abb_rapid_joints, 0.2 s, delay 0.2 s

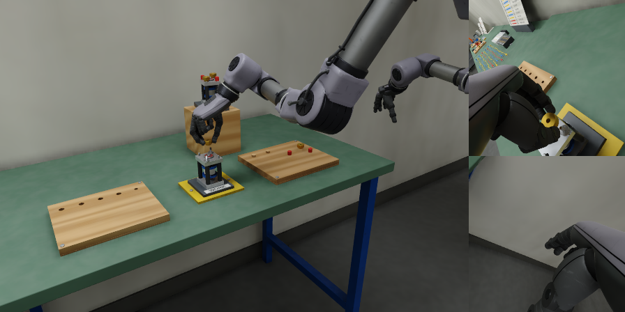R joints 20 0 75 163 55 -172, 612 -204 945, 4 -22 -97, 99 -12 7, 96, tips 15 -12 123, 26 105 124, 5 106 125, -16 106 122, -40 102 103. L joints 10 22 84 -15 -88 80, 456 527 994, 0 1 -100, -13 -99 -1, 18, tips 15 -29 124, 22 -62 125, 5 -62 125, -12 -43 56, -28 -40 51. Torso joints 644. Base. Camera -517 721 1365, 88 -25 -40, -28 -96 -3
T_ROB_R: MoveAbsJ [20.0,0.0,74.9,162.8,55.5,-172.3], vmax, fine, tool0;
T_ROB_R: g_MoveTo 96.0;
T_ROB_R: Set_thumb [15.0,-12.1,123.1];
T_ROB_R: Set_index [25.9,105.4,124.4];
T_ROB_R: Set_middle [5.0,106.3,125.3];
T_ROB_R: Set_ring [-16.1,106.2,121.7];
T_ROB_R: Set_little [-39.7,102.0,103.2];
T_ROB_L: MoveAbsJ [9.6,21.9,84.3,-15.2,-87.8,79.7], vmax, fine, tool0;
T_ROB_L: g_MoveTo 17.5;
T_ROB_L: Set_thumb [14.9,-29.5,124.1];
T_ROB_L: Set_index [21.8,-61.9,125.4];
T_ROB_L: Set_middle [5.0,-62.2,125.0];
T_ROB_L: Set_ring [-11.8,-43.0,55.6];
T_ROB_L: Set_little [-27.7,-39.8,50.9];
Set_torso [644.2];
Set_base [0.0,0.0,0.0];

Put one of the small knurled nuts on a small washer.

T_ROB_R: Set_ring [-16.1,106.2,121.8];
T_ROB_L: MoveAbsJ [10.0,20.8,82.9,-15.8,-86.9,80.0], vmax, fine, tool0;
T_ROB_L: g_MoveTo 2.8;
T_ROB_L: Set_thumb [16.8,-45.2,119.2];
T_ROB_L: Set_index [20.8,-53.0,122.5];
T_ROB_L: Set_middle [5.0,-55.3,122.1];
T_ROB_L: Set_ring [-11.7,-43.0,55.5];
T_ROB_L: Set_little [-27.5,-39.8,50.8];
